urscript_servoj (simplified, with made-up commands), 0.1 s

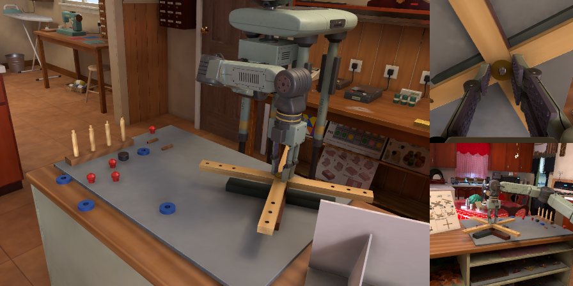R joints -9 110 -89 74 -71 96 -97, 622 442 98, 0 0 -100, -2 100 0, 29. Torso joints 617. Base. Camera 1354 914 556, -64 -65 -41, -72 69 4
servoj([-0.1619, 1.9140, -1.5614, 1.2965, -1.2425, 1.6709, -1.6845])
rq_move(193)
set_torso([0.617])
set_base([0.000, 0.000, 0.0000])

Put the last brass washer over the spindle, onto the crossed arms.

servoj([-0.1572, 1.9144, -1.5603, 1.3093, -1.2407, 1.6689, -1.6775])
rq_move(255)
